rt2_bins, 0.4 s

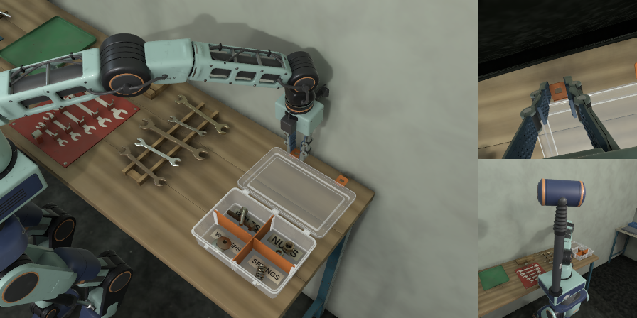R 581 -460 855, 12 0 -99, 0 -100 0, 25. Base. Camera -140 -866 1851, 48 40 -79, 64 -77 0

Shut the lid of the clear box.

0 125 128 178 129 100 129 215 128 128 128
